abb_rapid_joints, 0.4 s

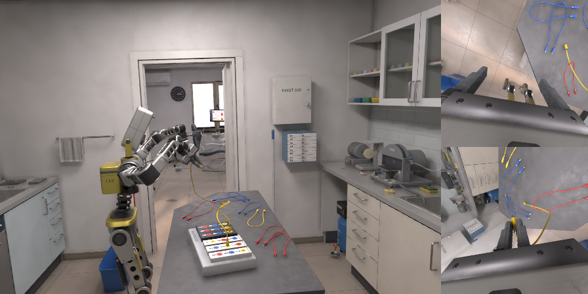R joints 113 65 -77 121 -86 74 -56, 443 -189 316, 60 35 -71, -65 -30 -70, 11. L joints 132 55 -102 108 109 -96 57, 418 240 287, 24 0 -97, 8 -100 2, 110. Torso joints 474. Base. Camera 270 -1954 679, 17 97 -15, 98 -17 -4
T_ROB_R: MoveAbsJ [112.7,65.5,-77.4,120.9,-85.7,74.1,-55.6], vmax, fine, tool0;
T_ROB_R: g_MoveTo 10.7;
T_ROB_L: MoveAbsJ [131.8,54.9,-101.8,107.8,108.5,-95.9,57.0], vmax, fine, tool0;
T_ROB_L: g_MoveTo 110.0;
Set_torso [473.5];
Set_base [0.0,0.0,0.0];

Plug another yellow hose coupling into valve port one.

T_ROB_R: MoveAbsJ [121.0,64.5,-75.1,103.6,-74.2,84.0,-47.0], vmax, fine, tool0;
T_ROB_R: g_MoveTo 0.3;
T_ROB_L: MoveAbsJ [131.9,54.9,-101.8,107.7,108.5,-95.9,57.0], vmax, fine, tool0;
Set_base [0.1,0.0,0.0];
